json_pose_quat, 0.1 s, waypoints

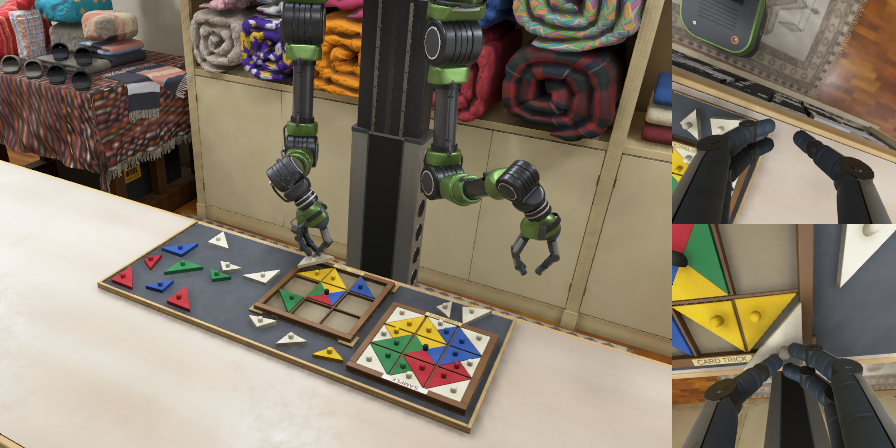R 400 4 974, -14 1 -99, 0 -100 -1, 2, tips 0 -10 145, 12 13 147, -12 5 146. L 299 552 1038, 0 0 -100, -28 96 0, 20, tips 0 19 146, 12 -18 146, -12 -18 146. Base. Camera 1616 678 1809, -79 -40 -48, -46 89 3
{"right": {"position": [0.400, 0.004, 0.974], "rotation": [0.004, -0.998, 0.001, 0.070], "gripper": 0.002, "thumb": [0.000, -0.010, 0.145], "index": [0.012, 0.013, 0.147], "middle": [-0.012, 0.005, 0.146]}, "left": {"position": [0.299, 0.552, 1.038], "rotation": [0.001, -0.143, 0.990, 0.001], "gripper": 0.020, "thumb": [0.000, 0.019, 0.146], "index": [0.012, -0.018, 0.146], "middle": [-0.012, -0.018, 0.146]}, "base": [0.000, 0.000, 0.000]}

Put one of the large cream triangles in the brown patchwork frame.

{"right": {"position": [0.410, 0.000, 0.958], "rotation": [0.018, -0.997, -0.008, 0.077], "gripper": 0.001, "thumb": [0.000, -0.007, 0.144], "index": [0.012, 0.007, 0.146]}, "left": {"position": [0.299, 0.551, 1.038], "gripper": 0.019, "thumb": [0.000, 0.018, 0.145], "index": [0.012, -0.019, 0.146], "middle": [-0.012, -0.019, 0.146]}, "base": [-0.001, 0.000, 0.000]}
